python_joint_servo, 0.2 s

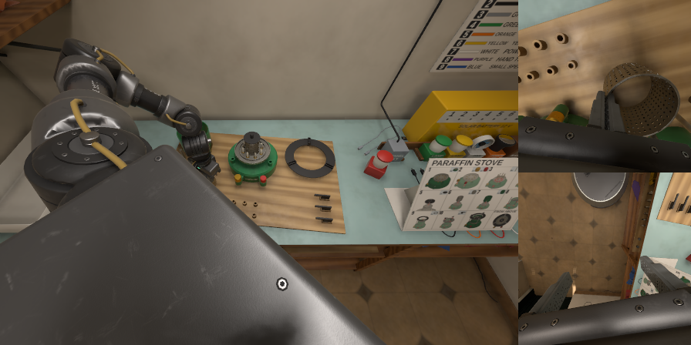R joints 133 43 -113 139 -72 26 -148, 375 -274 444, 0 0 -100, 48 88 0, 110. L joints 70 78 -118 115 -47 -21 129, 284 493 94, 0 -1 -100, -18 98 0, 3. Torso joints 896. Base. Head 43 56. Camera 103 50 781, 41 39 -83, 69 -73 0
right.servo_j([2.320, 0.755, -1.977, 2.421, -1.259, 0.447, -2.586])
right.gripper.move(0.110)
left.servo_j([1.226, 1.370, -2.054, 1.999, -0.815, -0.370, 2.247])
left.gripper.move(0.003)
torso.move(0.896)
base.move(0.000, 0.000, 0.000)
head.move(0.759, 0.970)

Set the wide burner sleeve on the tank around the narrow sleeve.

right.servo_j([2.321, 0.758, -1.977, 2.423, -1.259, 0.447, -2.586])
left.servo_j([1.300, 1.419, -2.004, 2.081, -0.950, -0.354, 2.287])
left.gripper.move(0.000)
